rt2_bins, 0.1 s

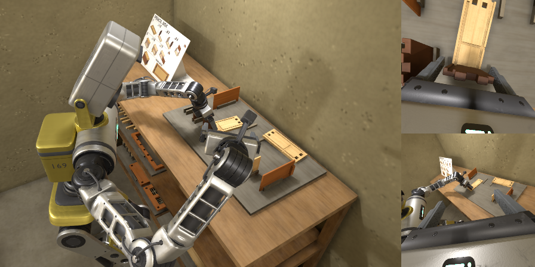R 418 -253 482, 21 90 -37, 96 -27 -11, 110. L 495 293 75, 39 12 -91, 29 -96 0, 100. Base. Camera 221 -852 1014, 15 74 -65, 99 -16 5

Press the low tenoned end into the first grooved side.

0 128 128 128 128 128 128 0 126 127 132 128 128 128 24 128 128 128
